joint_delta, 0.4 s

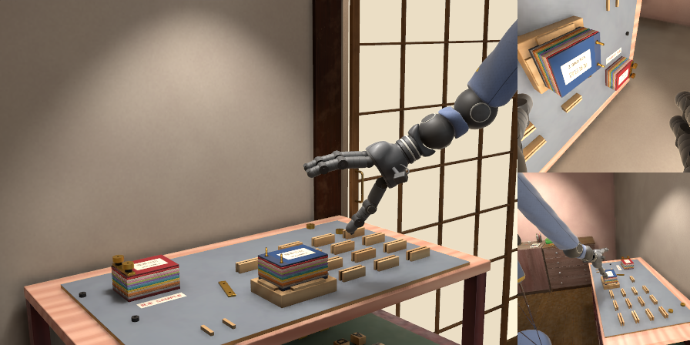R joints 25 136 -79 132 25 8 77, 448 -683 222, 83 14 -54, 47 35 81, 152, tips 0 -92 177, 15 90 178, -15 90 178. Torso joints 618. Base. Camera 377 673 552, 17 -97 -20, -99 -17 -2

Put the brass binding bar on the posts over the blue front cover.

R472490554491458489526475t500517500i500481500m500481500 B500500500
